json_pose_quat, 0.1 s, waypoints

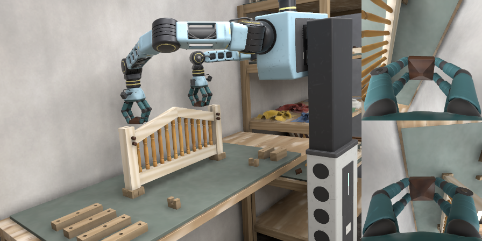R 544 -23 257, 0 0 -100, -100 3 0, 43, tips 19 -29 130, 19 31 131, -19 31 131, -19 -29 131. L 538 382 249, 1 -1 -100, 93 36 0, 43, tips 18 29 130, 19 -31 131, -19 -31 131, -19 29 131. Base. Camera -586 1235 485, 70 -69 -18, -71 -70 -8
{"right": {"position": [0.544, -0.023, 0.257], "rotation": [0.000, -0.697, 0.717, -0.002], "gripper": 0.043, "thumb": [0.019, -0.029, 0.130], "index": [0.019, 0.031, 0.131], "middle": [-0.019, 0.031, 0.131], "ring": [-0.019, -0.029, 0.131]}, "left": {"position": [0.538, 0.382, 0.249], "rotation": [0.005, 0.567, 0.824, -0.001], "gripper": 0.043, "thumb": [0.018, 0.029, 0.130], "index": [0.019, -0.031, 0.131], "middle": [-0.019, -0.031, 0.131], "ring": [-0.019, 0.029, 0.131]}, "base": [0.000, 0.000, 0.000]}

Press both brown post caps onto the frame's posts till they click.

{"right": {"position": [0.514, 0.024, 0.308], "rotation": [-0.001, -0.706, 0.708, -0.002], "gripper": 0.029, "thumb": [0.019, -0.004, 0.122], "index": [0.019, -0.007, 0.115], "middle": [-0.019, -0.007, 0.115], "ring": [-0.019, 0.008, 0.115]}, "left": {"position": [0.524, 0.472, 0.301], "rotation": [0.002, 0.609, 0.793, 0.000], "gripper": 0.029, "thumb": [0.018, 0.004, 0.122], "index": [0.019, 0.008, 0.114], "middle": [-0.019, 0.008, 0.115], "ring": [-0.019, -0.009, 0.115]}}
